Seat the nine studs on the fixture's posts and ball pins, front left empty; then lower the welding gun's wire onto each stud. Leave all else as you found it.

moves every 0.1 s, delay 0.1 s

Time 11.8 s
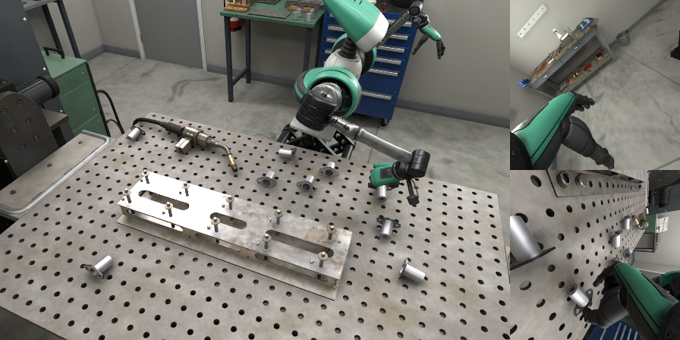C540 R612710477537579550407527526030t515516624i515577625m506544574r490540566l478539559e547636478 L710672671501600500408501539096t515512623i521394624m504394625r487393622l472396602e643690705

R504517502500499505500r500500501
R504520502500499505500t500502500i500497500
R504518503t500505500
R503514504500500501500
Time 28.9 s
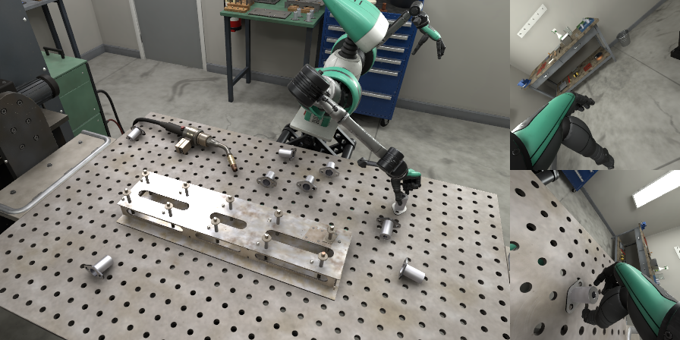C540 R629715470524594477561504579033t516514624i515579625m507544574r490540566l478539559e542622488 L711672671501600500408501539096t515512623i521394624m504394625r487393622l472396602e643690705

R501497498509491514500
R501497498508490514500
R502497499508490514500
R502497500508491514500
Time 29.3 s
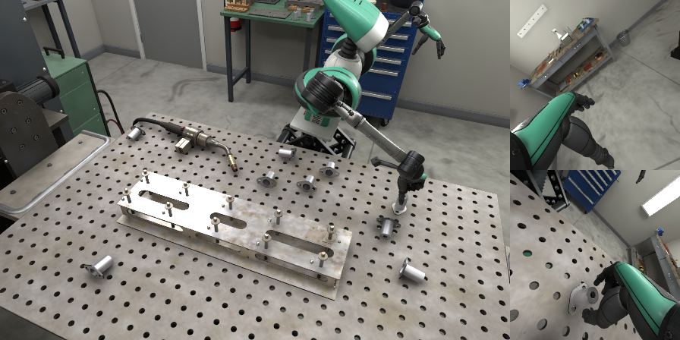C540 R629713470507599492548504587033t515514624i515579625m507544574r490540566l479539559e552624482 L710672671501600500408501539096t515512623i521394624m504394625r487393622l472396602e643690705

R501498500508492514500
R501498500508492513500
R501498499507493511500
R501499500505495507500
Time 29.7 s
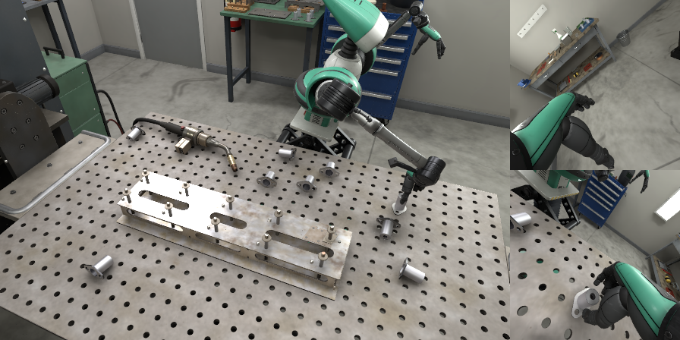C540 R629713470488599503536502593033t515514624i515579625m507544574r490540566l479539559e563628477 L710672671501600500408501539096t515512623i521394624m504394625r487393622l472396602e643690705

R500499500502497503500
R500499500500499501500
hold
hold
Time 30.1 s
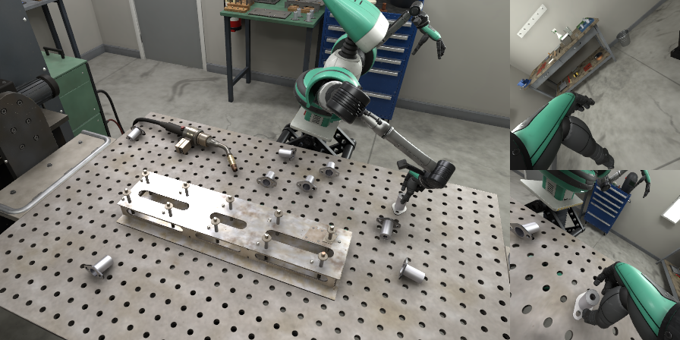C540 R629712470481598506531500595033t515514624i515579625m507544574r490540566l479539559e568629476 L711672671501600500408501539096t515512623i521394624m504394625r487393622l472396602e643690705

R500503499
R501506498t500503500i500497500
R501508498500499499500t500505500i500495500
R501507499t500505500
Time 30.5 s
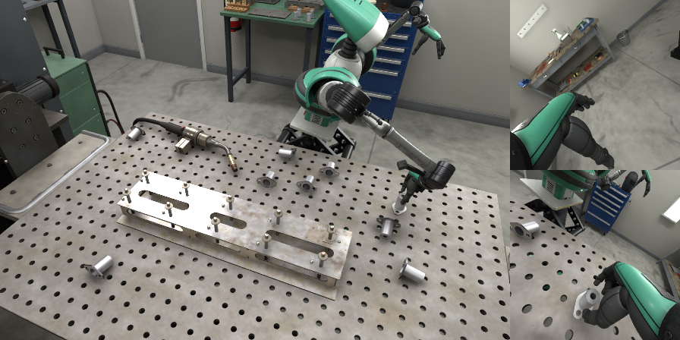C540 R629713470481598506531500595032t515514624i515578625m507544574r490540566l479539559e569629476 L710672671501600500408501539096t515512623i521394624m504394625r487393622l472396602e643690705

R501506499t500505500i500495500
R500504500t500504500i500495500
Rt500504500i500495500
Rt500504500i500495500
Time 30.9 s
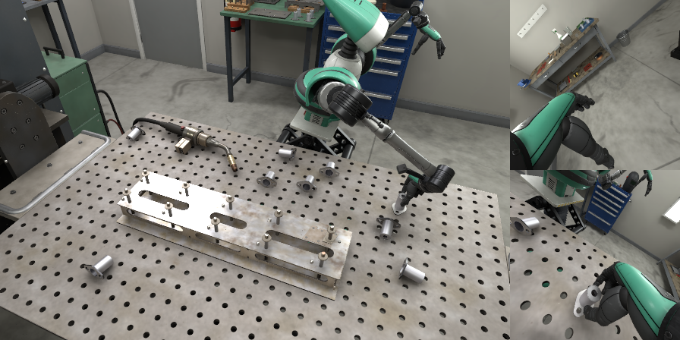C540 R629716470481598506531500595023t515520624i515572625m507544574r490540566l479539559e570631476 L710672671501600500408501539096t515512623i521394624m504394625r487393622l472396602e643690705

Rt500504500i501500500
Rt500504500i500501500
Rt500505500
R500499500t500504499i500495499
R501498500t501509498i502488498m500500498r500500498l500501498
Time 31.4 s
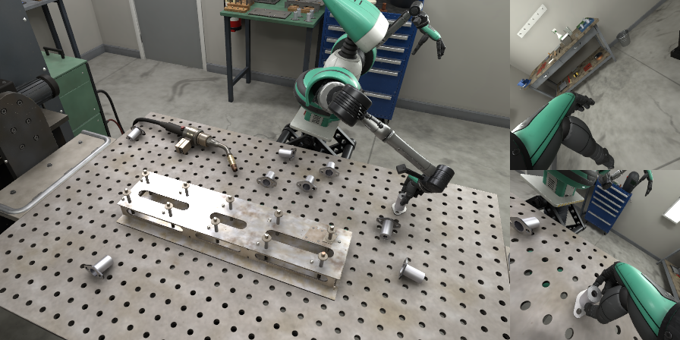C540 R629716470481598506531500595017t515525625i515571625m507544574r490540566l479539559e570631476 L710672671501600500408501539096t515512623i521394624m504394625r487393622l472396602e643690705

Rt501515496i502482496m500500497r500500497l501500497
R500497500t501516495m500500497l501500497
R500493500t502518495i502483495m500500497r500500497l501500497
R499487501m500500497r500500497
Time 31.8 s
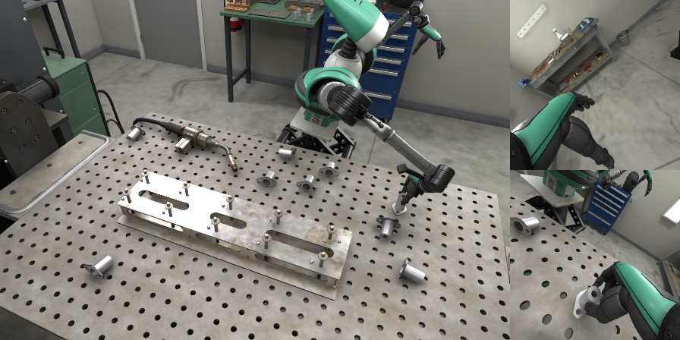C540 R629716470481598506531500595015t515526624i515568625m507544571r490540563l479539557e570630476 L711672671501600500408501539096t515512623i521394624m504394625r487393622l472396602e643690705

R497481503m500500497l500500498
R494477507m500500497r500500497l500500498
R489475514
R485476520501500500500m500500497r500501497l500501498
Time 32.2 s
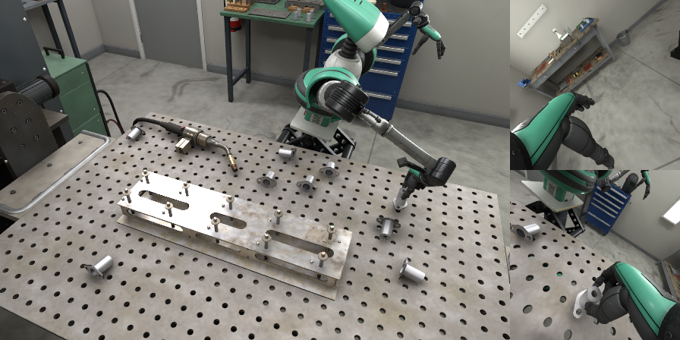C540 R628709471482598506531500595015t515526624i515568625m507544567r490540560l479539554e566627477 L711672671501600500408501539096t515512623i521394624m504394625r487393622l472396602e643690705

R484480521
R486485518m500500497r500501498
R492491510m500501498r500501498l500501499
hold
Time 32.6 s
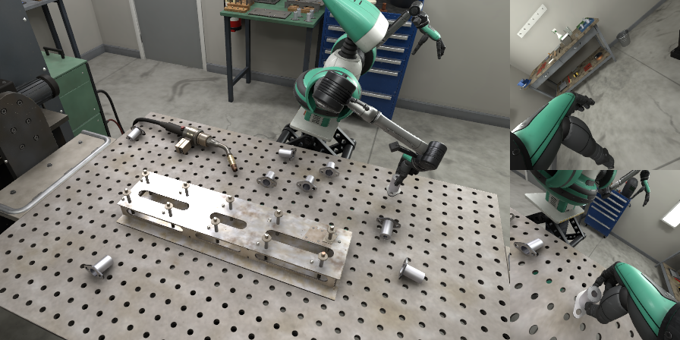C540 R622701479482598506531499595015t515526624i515568625m507544564r490541557l479540552e558622482 L710672671501600500408501539096t515512623i521394624m504394625r487393622l472396602e643690705

R500499500
Rr499502499l500501499
R498499499
R489496492501504499500
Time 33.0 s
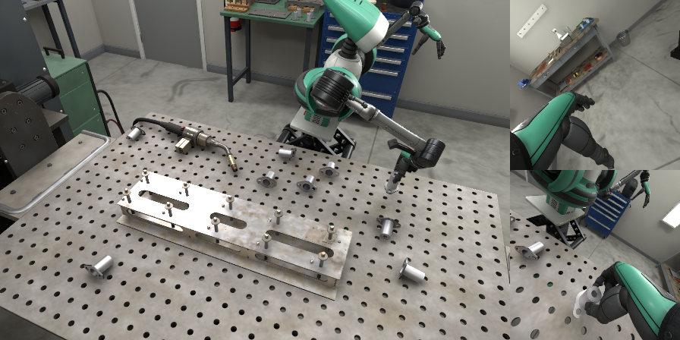C540 R622700479482598507531499595015t515526624i515568625m507545563r490542556l478541551e557621482 L711672671501600500408501539096t515512623i521394624m504394625r487393622l472396602e643690705

R479492483502508497500
R468488475502512496500
R460486470503515495500
R456486467503516495500
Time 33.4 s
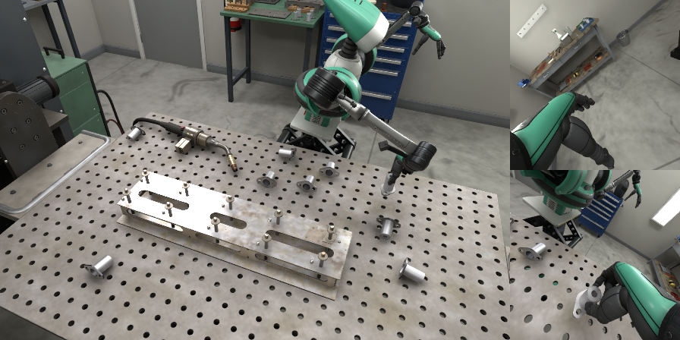C540 R612697472487599511543495590015t515526624i515568625m507545563r489543555l478542550e546620487 L711672671501600500408501539096t515512623i521394624m504394625r487393622l472396602e643690705

R456486467504517495500
R456485466504517495500
R455485466504517495500
R455485466503517495500
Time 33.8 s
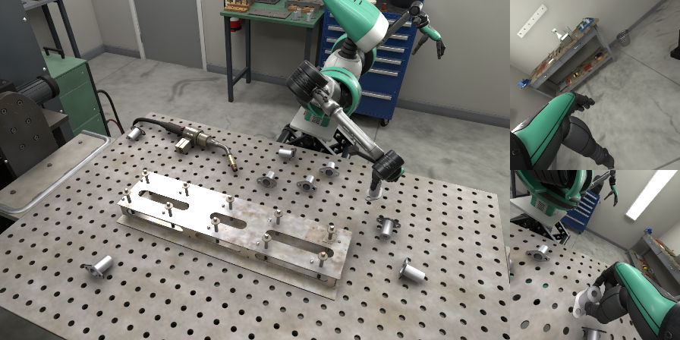C540 R597692460498598518560487579015t515526624i515568625m507545563r489543555l478542550e539620491 L710672671501600500408501539096t515512623i521394624m504394625r487393622l472396602e643690705

R456486467503516495500
R456486467503516495500
R457486468503516496500
R457487471503517497500
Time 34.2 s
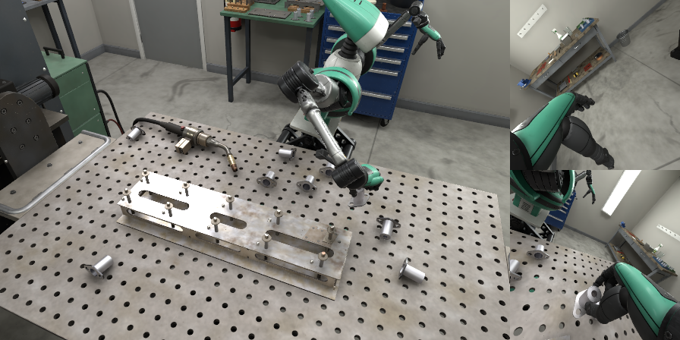C540 R579686447511597521576478561015t515526624i515568625m507545563r489543555l478542550e533622493 L710672671501600500408501539096t515512623i521394624m504394625r487393622l472396602e643690705

R458489477503517499500
R458491486502517502500
R459493494502516506500
R459494500501516508500
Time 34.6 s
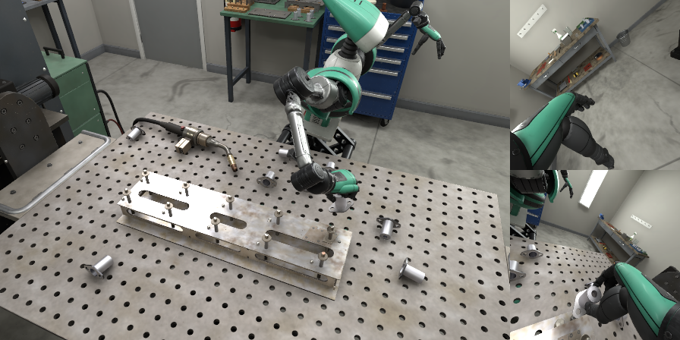C540 R559681437519596521589474537015t515526624i515568625m507545563r489543555l478542550e530624494 L710672671501600500408501539096t515512623i521394624m504394625r487393622l472396602e643690705

R459495502501517509500
R459495502501517509500
R459495502502517509500
R458495502502517509500
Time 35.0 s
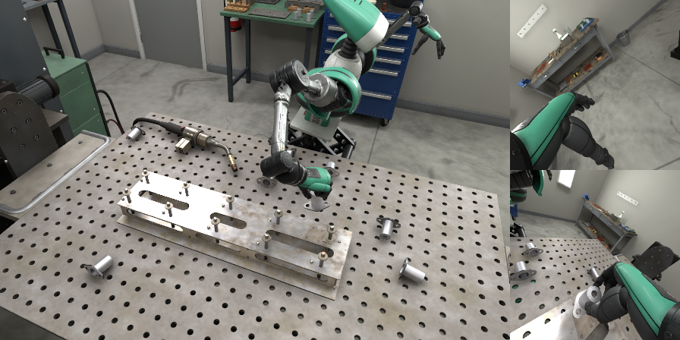C540 R544679437513597519597483517015t515526624i515568625m507545563r489543555l478542550e528621499 L710672671501600500408501539096t515512623i521394624m504394625r487393622l472396602e643690705

R458495502501517509500
R461497502501516508500
R467502502501514507500
R478510501501509505500
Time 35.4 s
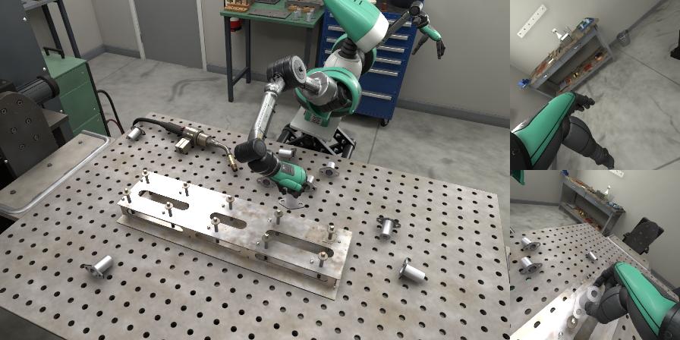C540 R527678438507598519600494493015t515526624i515568625m507545563r489543555l478542550e526619503 L710672671501600500408501539096t515512623i521394624m504394625r487393622l472396602e643690705

R489517500500505503500
R497519500
R499516500
R500509500
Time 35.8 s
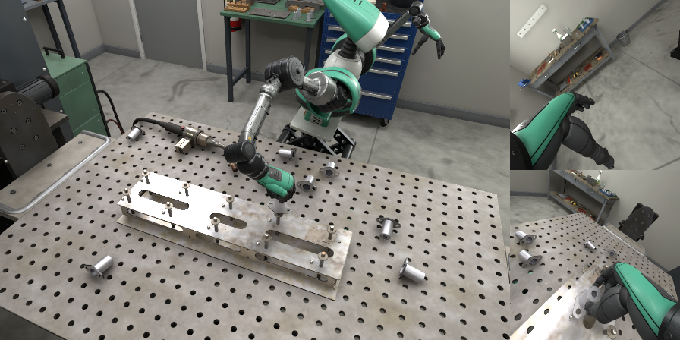C540 R521684438504598520599499483015t515526624i515568625m507545563r489543555l478542550e524620503 L710672671501600500408501539096t515512623i521394624m504394625r487393622l472396602e643690705

hold
hold
hold
hold
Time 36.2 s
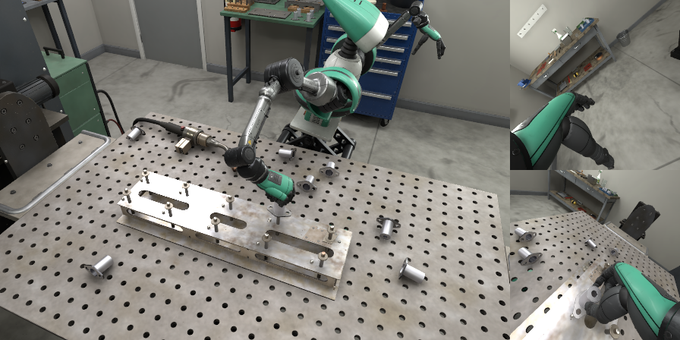C540 R521687438504598519599499484015t515526624i515568625m507545563r489543555l478542550e524621503 L710672671501600500408501539096t515512623i521394624m504394625r487393622l472396602e643690705

hold
hold
R501498500
hold
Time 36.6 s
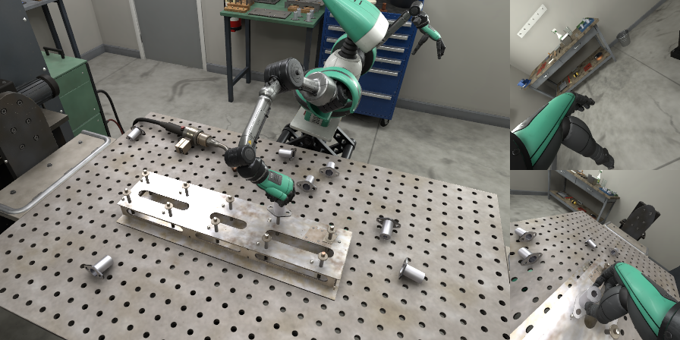C540 R521687438504598519599499484015t515526624i515568625m507545563r489543555l478542550e524621503 L710672671501600500408501539096t515512623i521394624m504394625r487393622l472396602e643690705

hold
hold
R499501502
R498504503500499499500
